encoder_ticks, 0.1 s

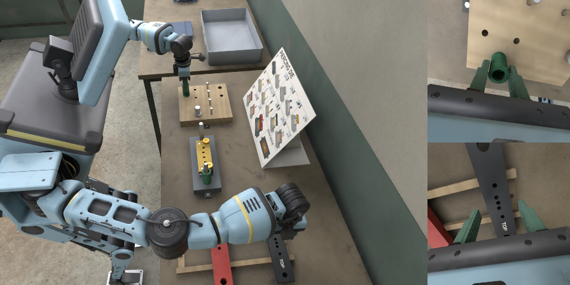R joints 116 30 -87 45 87 -89 -74, 677 -338 888, 0 0 -100, 100 0 0, 66. L joints 124 77 -96 115 90 -89 38, 433 405 905, 0 0 -100, 0 -100 0, 33. Torso joints 383. Base. Camera 446 -709 1757, 7 66 -75, 99 -11 -1
3366,2387,1064,2563,3035,1030,1201,66,3454,2924,961,3357,3077,1036,2481,33,383,0,0,2048

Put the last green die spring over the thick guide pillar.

3366,2387,1064,2563,3035,1030,1201,66,3454,2924,962,3357,3078,1036,2481,0,383,0,0,2048
